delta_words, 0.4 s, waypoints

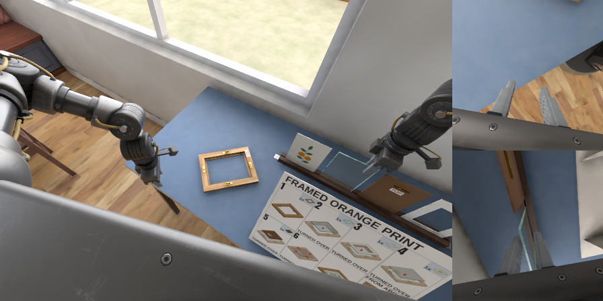R 465 566 300, -2 100 -2, -55 -3 -83, 20. L -248 664 310, 0 100 0, 19 0 -98, 40. Base. Camera 745, 0 84 55, 100 0 0

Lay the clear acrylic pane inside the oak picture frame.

R up 3 near 1 tipaway 0 close 20 B500500500
